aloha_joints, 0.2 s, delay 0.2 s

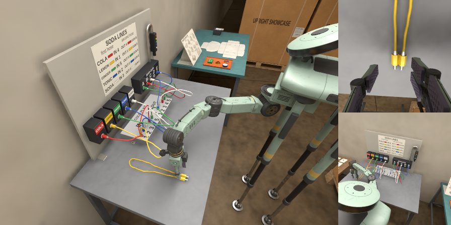R joints -39 98 -83 50 100 -102 -105, 479 596 87, -14 -5 -99, 29 -96 0, 56. Torso joints 617. Base. Camera 249 1035 915, 41 -62 -66, -84 -55 -1
[-0.686, 1.703, -1.453, 0.878, 1.745, -1.788, -1.836, 0.46, 0.617, 0.000, 0.000, 0.000]

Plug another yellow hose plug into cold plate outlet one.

[-0.752, 1.675, -1.473, 0.707, 1.705, -1.772, -1.948, 0.30, 0.617, 0.000, 0.000, 0.000]
